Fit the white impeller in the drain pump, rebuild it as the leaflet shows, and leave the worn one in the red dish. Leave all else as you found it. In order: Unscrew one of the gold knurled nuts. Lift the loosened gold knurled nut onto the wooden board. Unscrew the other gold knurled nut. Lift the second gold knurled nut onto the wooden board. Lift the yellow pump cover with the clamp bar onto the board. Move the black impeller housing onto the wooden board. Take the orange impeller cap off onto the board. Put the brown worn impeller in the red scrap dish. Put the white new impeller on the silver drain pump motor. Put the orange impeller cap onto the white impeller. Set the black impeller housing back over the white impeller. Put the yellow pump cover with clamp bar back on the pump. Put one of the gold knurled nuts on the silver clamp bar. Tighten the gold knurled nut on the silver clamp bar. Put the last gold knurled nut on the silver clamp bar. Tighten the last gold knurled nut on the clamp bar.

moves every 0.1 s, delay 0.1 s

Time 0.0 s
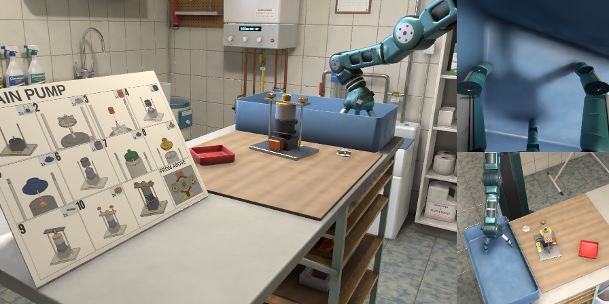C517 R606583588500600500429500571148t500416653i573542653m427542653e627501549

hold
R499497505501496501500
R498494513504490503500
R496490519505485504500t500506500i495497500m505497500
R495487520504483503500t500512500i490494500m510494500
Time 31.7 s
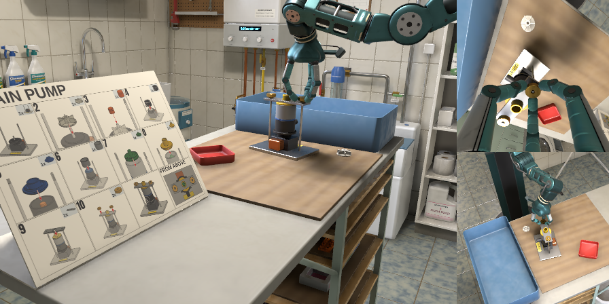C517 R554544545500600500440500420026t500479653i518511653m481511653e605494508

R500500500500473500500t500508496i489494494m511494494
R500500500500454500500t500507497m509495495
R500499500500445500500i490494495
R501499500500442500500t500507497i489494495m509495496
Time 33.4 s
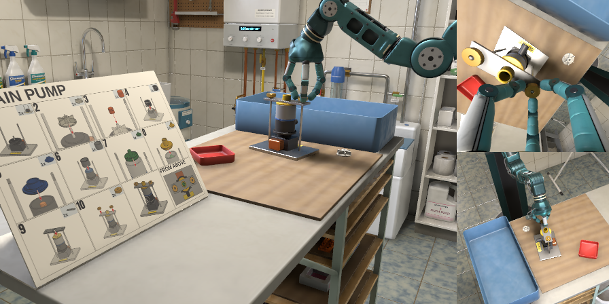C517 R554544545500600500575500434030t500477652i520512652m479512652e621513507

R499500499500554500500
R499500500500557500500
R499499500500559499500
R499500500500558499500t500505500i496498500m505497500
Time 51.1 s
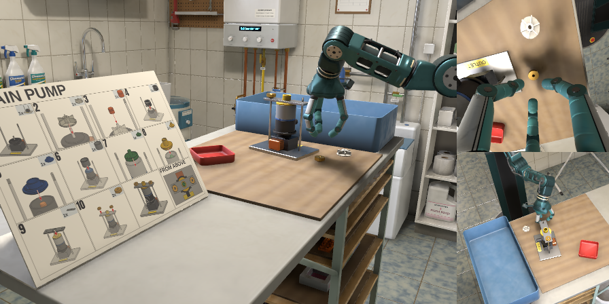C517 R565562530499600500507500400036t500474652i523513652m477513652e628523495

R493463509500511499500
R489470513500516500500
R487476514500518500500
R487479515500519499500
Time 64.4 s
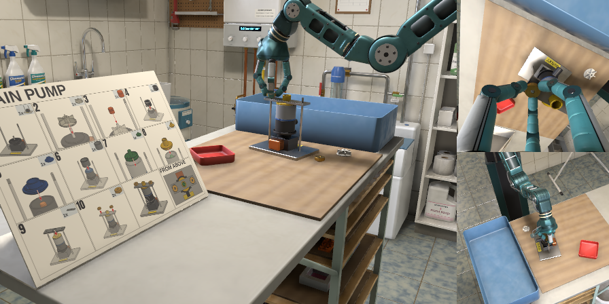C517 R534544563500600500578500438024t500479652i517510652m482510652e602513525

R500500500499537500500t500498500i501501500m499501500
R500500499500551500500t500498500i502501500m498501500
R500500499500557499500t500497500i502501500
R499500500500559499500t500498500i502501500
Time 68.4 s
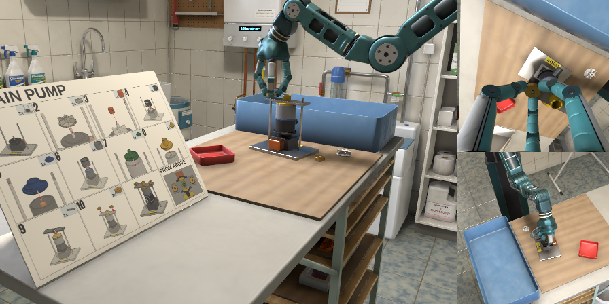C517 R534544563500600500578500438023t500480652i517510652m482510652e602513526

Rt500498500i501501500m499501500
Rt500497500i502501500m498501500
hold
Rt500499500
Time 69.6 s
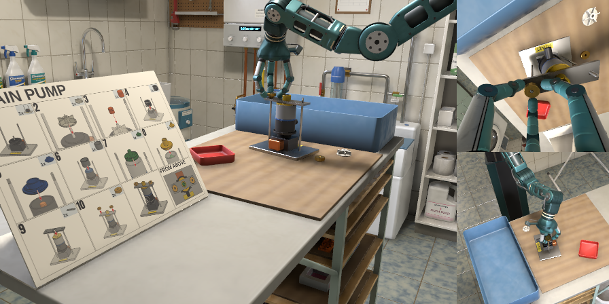C517 R534544563499600499493499400033t500475652i522513653m478512653e594506523

R500499500501552499500t500505500
R500499500501534500500t500506500i495497500m505497500
R500499500500512500500t500501500i495497500m500500499
R500500500500484500500t500503499i496497498m504497498
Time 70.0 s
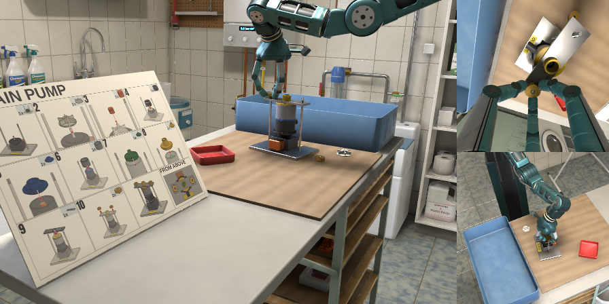C517 R534544563500600500437500422024t500480653i518510653m482510653e585491526

R500500500500463500500t500507496i491495495m510494495
R501501500500449500500t500509496i489494494m511494495
R501500500500444500500t500510496i489493494m512493495
R501500500500442500500t500511495i488493493m512493494
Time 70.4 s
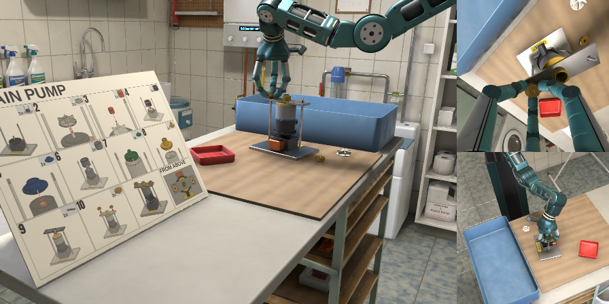C517 R534544563500600500487500401022t500480653i516509653m483510652e590501524

R501500500500442500500i486492492m514492493
R501500500500443501500t500511495m513492493
R501500500500448501500t500509496i490494495m510494495
R500499500500465501500t500503499i497498499m503498499
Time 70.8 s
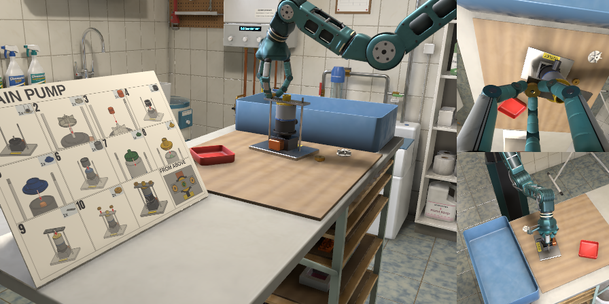C517 R534544563500600500564500423022t500480652i516509652m483510652e600511524

R500500500500488500500t500499500i501500500m499500500
R501500500500516500500i501501500m499501500
R501500500500538500500t500498500i501501500m499501500
R500500500500551500500t500498500i502501500m498501500
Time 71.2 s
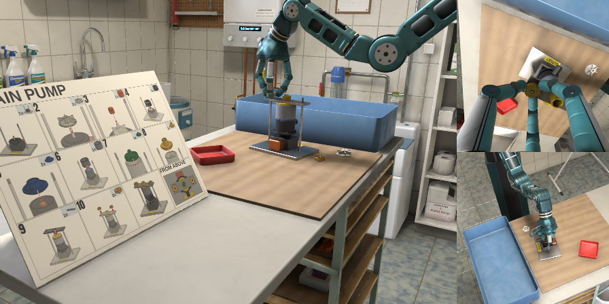C517 R534544563500600500567500426026t500478653i518510653m481511653e602513525

R499500500500556499500t500496500i503502500m497502500
R499500500500558499500
R499500500500558500500t500504500i496498500m503498500
R500499500501557500500t500506500m505497500
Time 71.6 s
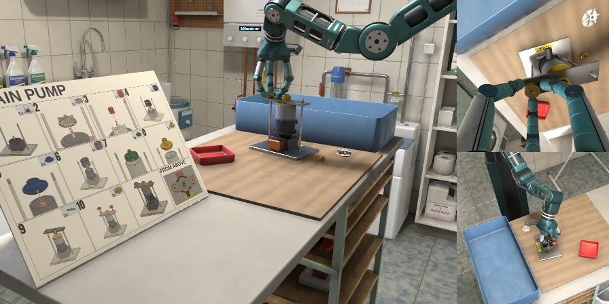C517 R534544563500600499493499400032t500474653i520512653m479512653e594505523

R500499500501552500500t500506500i495497500
R500499500501535499500t500502499i498499499m502499499
R500499501500513499500t500505497i493496496m507496496
R500500500499484500500t500509496i488493494m512493494
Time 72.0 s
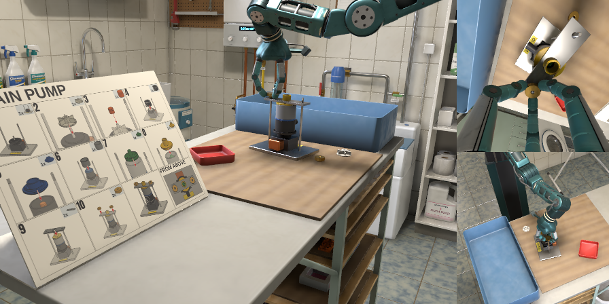C517 R534544563500600501437501423024t500479653i517510653m481511653e585491526

R500500500499462501500t500510496i487493493m513492493
R500499500500449501500t500508497i489494495m510494495
R500499500500443500500i489494494m511494495
R500499500500442500500t500509496i488493493m512493494
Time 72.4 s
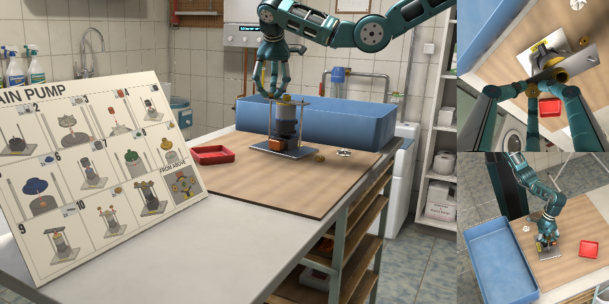C517 R534544563500600499487499401022t500480652i516509653m483510652e590501524

R500499500500442501500t500510495i486492492m513492493
R501499500500443501500t500511495m514492493
R501499500501448501500t500508497i489494495m511494495
R500499500501466501500t500503499i496498498m504498498
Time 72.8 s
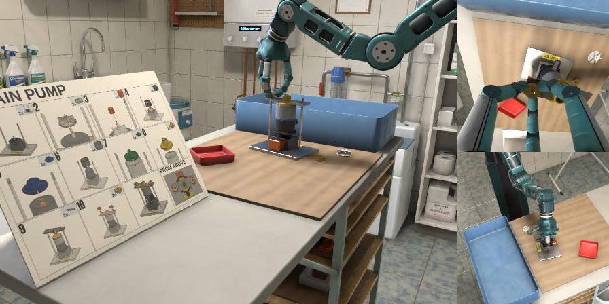C517 R534544563500600499564499423022t500481652i516509652m483510652e600511524

R500499500500488500500t500499500i501500500m499500500
R501499499499515500500t500498500i501501500m499501500
R501500499499538500500t500498500i501501500m499501500
R500500499500552500500t500498500i502501500m498501500
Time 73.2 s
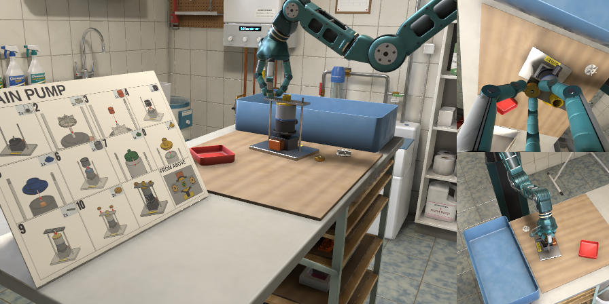C517 R534544563500600499567500426026t500478653i518510653m481511653e601513525

R500500500500557499500t500497500i503502500m497502500
R500500500500558499500
R499500500501558499500t500504500i497498500m503498500
R499500501501557499500t500506500i495497500m505497500
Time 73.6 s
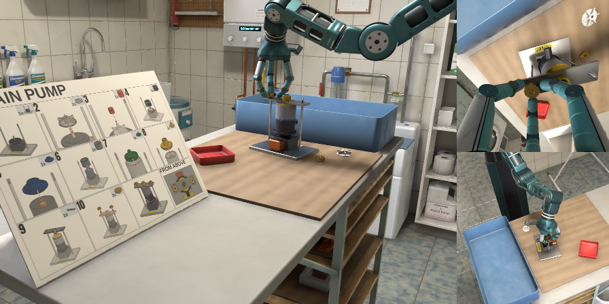C517 R534544563500600499492499400032t500475653i520512653m479512653e594506523

R500499501501551500500t500506500
R501499500501534500500t500501500i499499500m505497500
R500499500500513500500t500505498i494496497m506497497
R500500500499485500500t500509496i488493494m511493494
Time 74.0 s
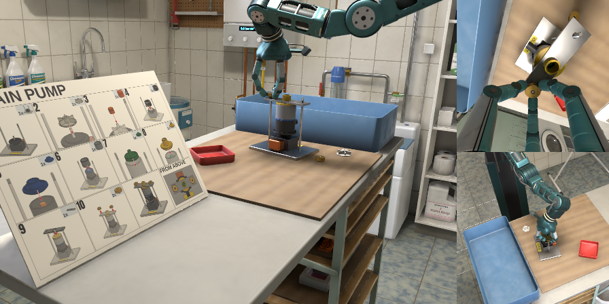C517 R534544563500600501437500422025t500479653i518510653m482511654e585492526

R500500500499462500500t500511495i486492493m513493493
R500500500500448500500i486492493m513493493
R500499500501443500500t500511495i485492492m514492492
R501499500501442501500
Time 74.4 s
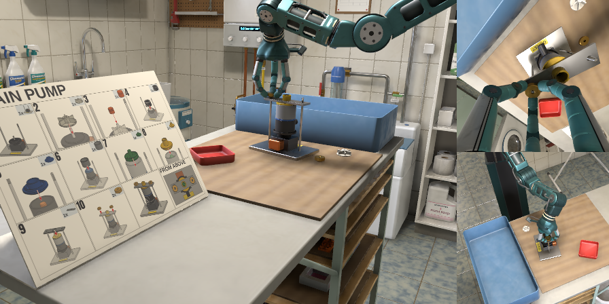C517 R534544563500600499487499401022t500480653i517510653m483510652e590501524

R501499500500443501500
R501499500500444500500
R501499500500448500500t500508496i489494494m510494495
R501499500500466501500t500503499i496498499m504498499
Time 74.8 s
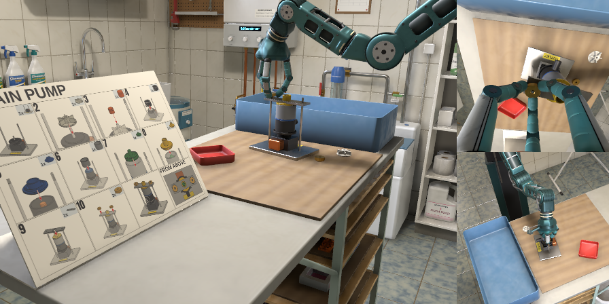C517 R534544563500600500564500423022t500480653i516509653m483510652e600511524

R501499500500484501500t500499500i501500500m499500500
Rt500499500i501501500
R500500500500499500500t500498500i502501500m499501500
Rt500498500m498501500
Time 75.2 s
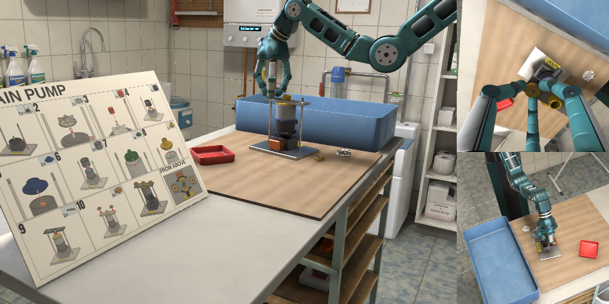C517 R534544563500600500580500439026t500478653i518510653m482511653e602513526

Rt500496500i504502500m496502500
hold
hold
R500500500500520500500
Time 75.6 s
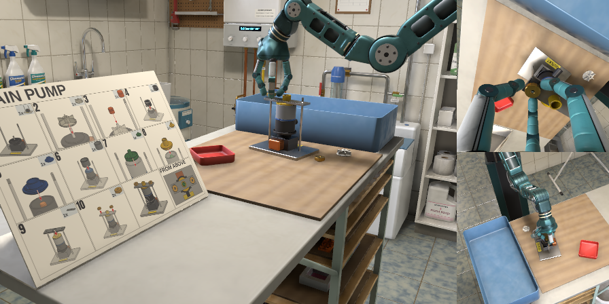C517 R534544563500600500580500440034t500474653i521512653m478513653e602513526

R500500499500540500500
R500500499500552500500t500501500
R500500500500556499500
R499500500500558499500
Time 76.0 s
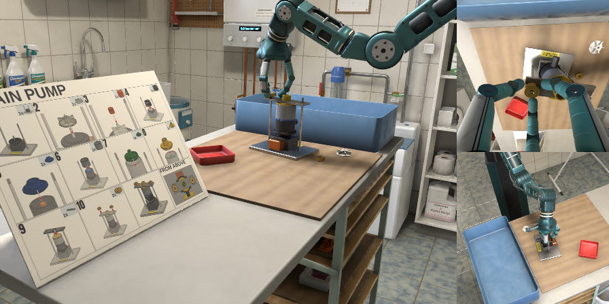C517 R534544563499600499535500406034t500474653i522513653m478513653e599511524

R499499500500559500500t500504500i496498500m503498500
R500499501501557500500t500506500i494497500m505497500
R500499501501552499500t500506499i494497499
R500499500500534499500t500506499i494497499m505497499
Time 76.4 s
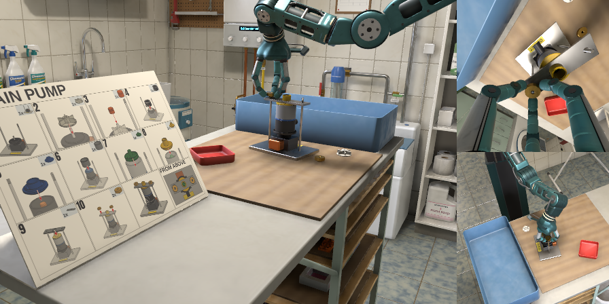C517 R534544563499600500454500411026t500479653i518511653m481511653e589499524

R500499500500512500500t500502499i498499499m503499499
R500500500500485500500t500506497i492496496m508496496
R500500499500462500500t500510495i487493493m513493493
R500500499500448500500t500512495i485491492m515492492
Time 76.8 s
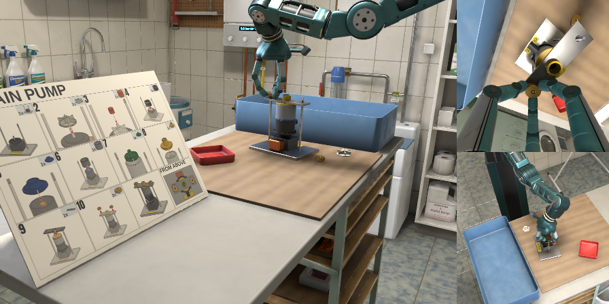C517 R534544563500600500450500413023t500481652i517510653m482510653e586493526

R500500499500443500500t500511495
R500500499500442500500
R500499499500442501500
R501499499500443501500
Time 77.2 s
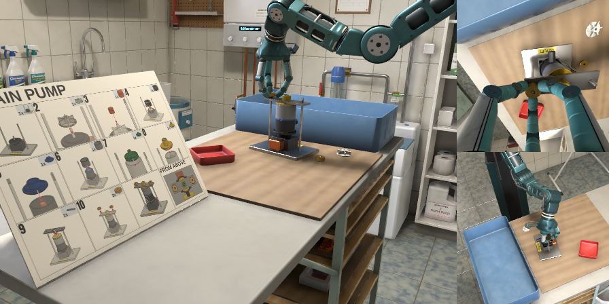C517 R534544563501600500528500404022t500481652i516509652m483510652e595507523

R501499499500448501500t500508496i490494495m510494495
R501499500500465501500t500503499i496498499m504498499
R501499500499487501500t500499500i501500500m499500500
R501500499499515500500t500499500i501501500
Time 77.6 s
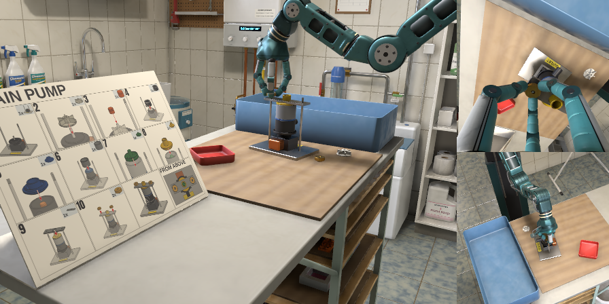C517 R534544563500600501578500438023t500480652i517510653m482510653e602513525

R500500499499538500500t500498499i502501499m499501499
R500500499500551500500i502501500m498501500
R500500500500556500500t500497500i503502500m496502500
R499500500501558500500t500497500m498501500
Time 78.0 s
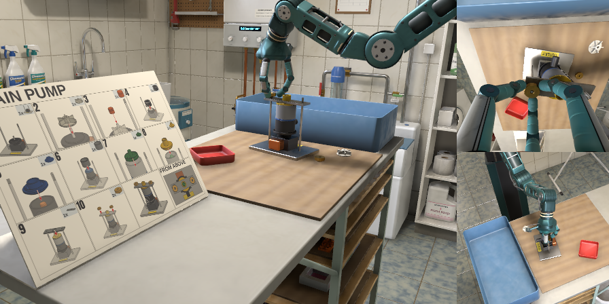C517 R534544563500600499534499406028t500477652i519511652m480511652e598510524

R499500500501558499500t500502500i498499500m503499500
R499499500500557499500t500504500i496497500
R499499500500551500500t500504500m504498500
R500499501501534500500t500499500i496497500m504497500
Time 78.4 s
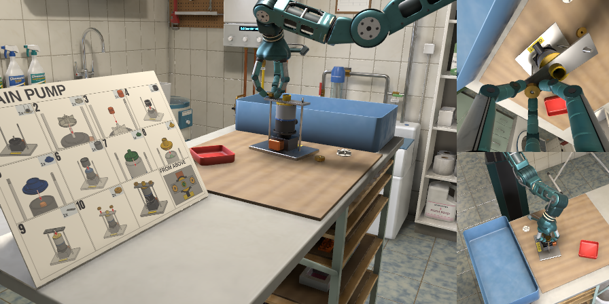C517 R534544563500600500454500411026t500478652i518510653m481511653e588498524

R501499501500513500500t500502499i497498499m503499499
R500500500500485500500t500506498i492495496m507496496
R500500500500462500500t500510496i487493493m512493493
R500500500500448500500
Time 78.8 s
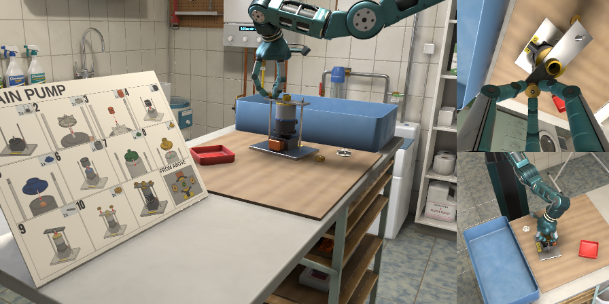C517 R534544563500600500450500413023t500480652i517510653m483510652e586493526

R501500500500443500500
R501499500500442500500t500509496i487492493m512493494
R501499500500442500500
R501500500500444501500
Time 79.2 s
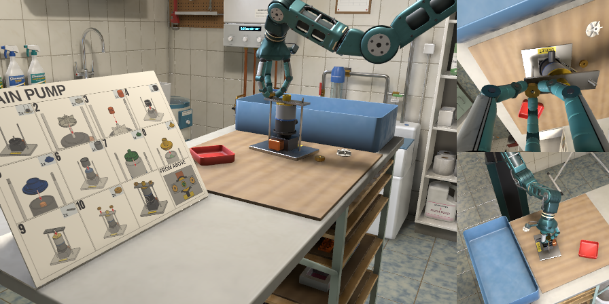C517 R534544563501600500528499404022t500480652i516509652m483510652e595507523

R501499500500448501500t500507497i490494495m509495496
R501499500500465501500t500502499i496498498m503498498
R500499500500487500500t500499500i501500500m499500500
R500500500499515500500t500499500i501501500
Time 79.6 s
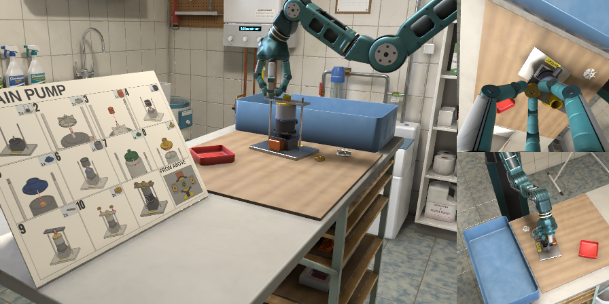C517 R534544563500600500578500438023t500480652i517510652m482510652e602513525

R500500499499538500500t500498500i502501500m499501500
R500500499500552500500t500498500i502501500m498501500
R500500500500557499500t500498500i502501500
R500500500501558499500
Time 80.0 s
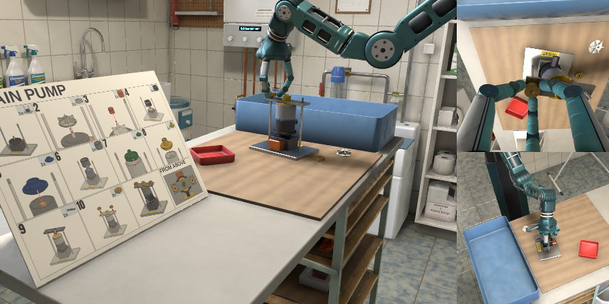C517 R534544563500600499534499406028t500477652i519511653m480511652e598510524

R500500500501558499500t500501501i497498500m502499501
R500500500501556500500t500504501i495497500m504498501
R499499501500552500500m504497500
R500499501500534500500t500506500m502499500
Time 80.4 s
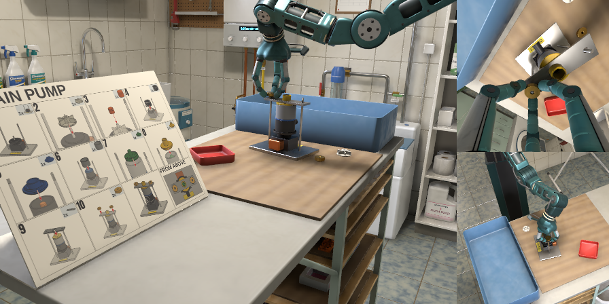C517 R534544563499600500454500411026t500478653i517510653m481511654e589498524

R500499501500512500500t500504498i495497497m505497497
R500500500500485500500t500507496i489494494m510494495
R500500500500463500500t500510495i484491491m515491492
R500499500500449500500t500510495i484491491m515492492
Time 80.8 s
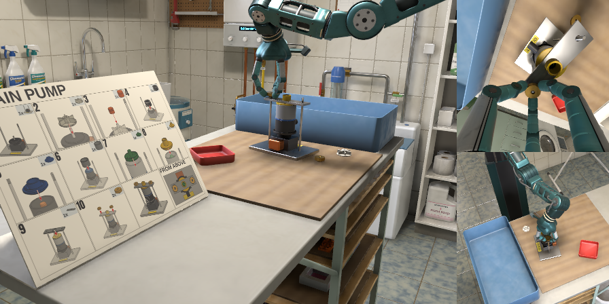C517 R534544563500600500450500413023t500480652i517510653m483510653e586493526

R500499500500443500500
R501499500500441500500m514492493
R501499500500442501500
R501499500500444501500m514493493
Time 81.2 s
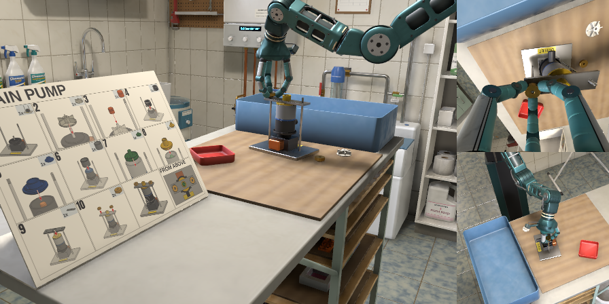C517 R534544563500600499529499404022t500480652i516509652m483510652e595507523

R501499500501449501500t500508497i488493494m511494495
R500499500501466501500t500503499i496498498m504498498
R500499500500484500500t500499500i501500500m499500500
Rt500499500
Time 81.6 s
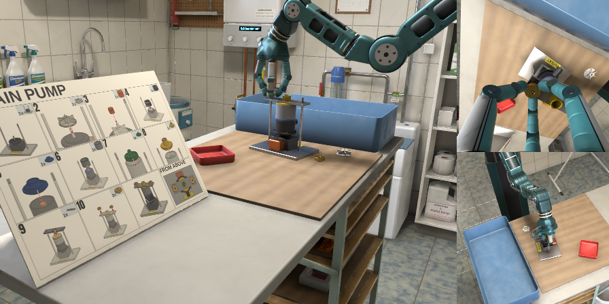C517 R534544563500600500578500438023t500480652i517510653m482510653e602513525

Rt500498500i501501500m499501500
Rt500498500i502501500m498501500
Rt500497500i503502500m497502500
hold
R501500500
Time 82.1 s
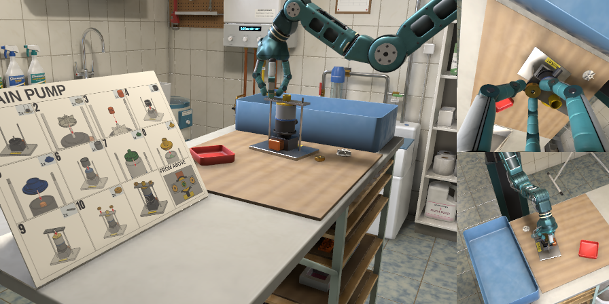C517 R534544563500600500579500439029t500477652i520511653m480512653e602513526

R501500500500503500500t500499500
R500500500500519500500
R500500499500538500500
R499500499500551500500
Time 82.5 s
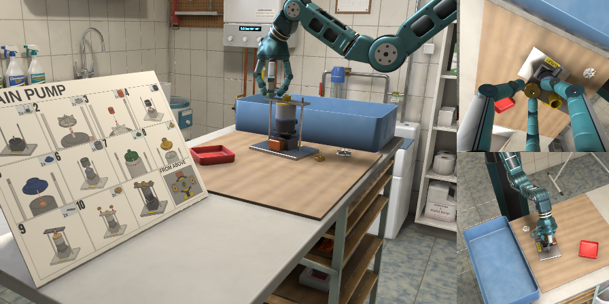C517 R534544563500600500573500431033t500475652i521512653m478512653e601513525

R500500500500556500500
R499500500501558500500
R499500500501558499500t500503500i496498500m503498500
R499499501500557499500t500505500i495497500m505497500
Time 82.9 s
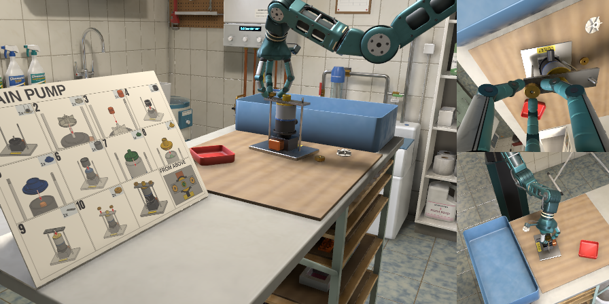C517 R534544563499600499503499400033t500475652i521512653m478513653e594506523

R500499501500552500500t500505500i494497500m505497500
R501499500501534500500t500505500i494497499m505497499
R500499500500512500500t500502499i496498498m504498498
R500500500500485500500t500505497i491495495m510494495
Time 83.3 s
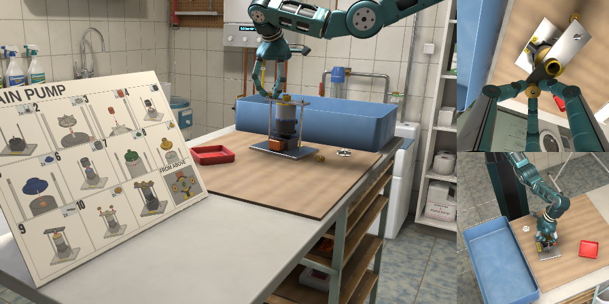C517 R534544563500600500438500421025t500480653i517510654m481511654e585492526

R500500500500463500500t500509495i486492492m514492492
R500500500500448500500t500510495i485491492m515491492
R500499500500443500500
R501499500500442500500m514492493
